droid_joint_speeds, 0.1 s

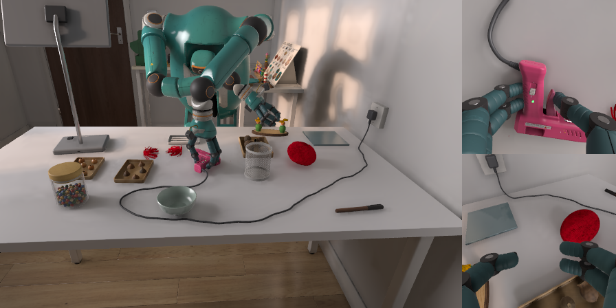R joints 71 3 -62 87 37 -47 103, 393 316 109, 20 80 -56, 97 -24 1, 48, tips 0 -33 129, 12 32 131, -12 32 130. L joints 112 21 -127 50 -47 56 -79, 600 61 27, -1 0 -100, -44 -90 0, 36, tips 0 26 146, 12 -27 147, -12 -27 147. Torso joints 441. Base. Camera 1417 193 452, -90 -5 -43, -7 100 3

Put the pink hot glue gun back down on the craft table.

[0.00, 0.00, 0.00, 0.00, 0.00, 0.00, 0.00, 0.62, 0.000, 0.000, 0.000, 0.000, 0.000, 0.000, 0.000, 0.000, 0.000, -0.06, -0.04, 0.01, -0.09, -0.01, 0.00, -0.03, 0.83, 0.000, 0.000, 0.000, 0.000, 0.000, 0.000, 0.000, 0.000, 0.000, 0.000, 0.000, 0.000, 0.00]
